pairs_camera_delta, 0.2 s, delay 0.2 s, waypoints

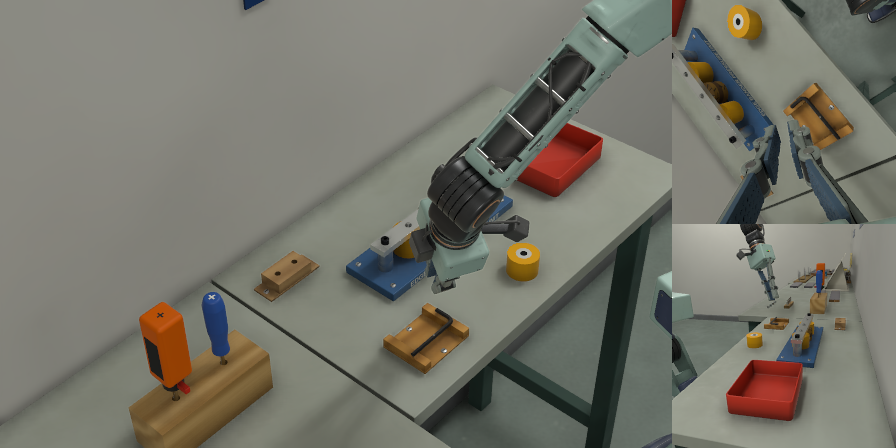R 143 71 1555, -3 38 93, 31 88 -35, 14. Base. Camera 1199, -4 -76 -65

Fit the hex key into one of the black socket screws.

position x=+3 y=+38 z=-25 rotation rx=+4.2 ry=-10.3 rz=-13.0 | base forward=+0 left=+0 turn_left=+0.0
